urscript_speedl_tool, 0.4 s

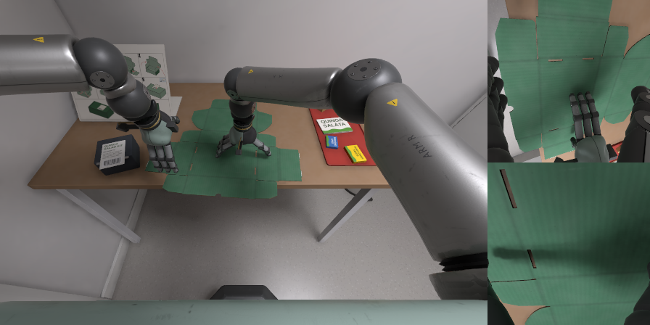R -1 586 496, 1 100 6, -100 0 8, 126, tips 0 -96 131, 23 94 134, 0 94 134, -23 94 134. L -219 454 422, 2 94 35, 7 -35 94, 126, tips 0 81 142, 23 -80 144, 0 -80 144, -23 -80 144. Base. Head 0 52. Camera 1407, 0 79 61, 100 0 0

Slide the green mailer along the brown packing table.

speedl(in_tool([0.001, -0.001, 0.025, 0.00, 0.00, 0.00]), a=5) # right
rq_move(0) # right
set_thumb([0.000, 0.000, 0.000]) # right
set_index([0.000, 0.000, 0.000]) # right
set_middle([0.000, 0.000, 0.000]) # right
set_ring([0.000, 0.000, 0.000]) # right
speedl(in_tool([0.000, 0.000, 0.000, 0.00, 0.00, 0.00]), a=5) # left
rq_move(0) # left
set_thumb([0.000, -0.009, 0.003]) # left
set_index([0.000, 0.018, 0.005]) # left
set_middle([0.000, 0.018, 0.005]) # left
set_ring([0.000, 0.018, 0.005]) # left
set_base([0.000, 0.000, 0.000])
set_head([0.00, 0.00])
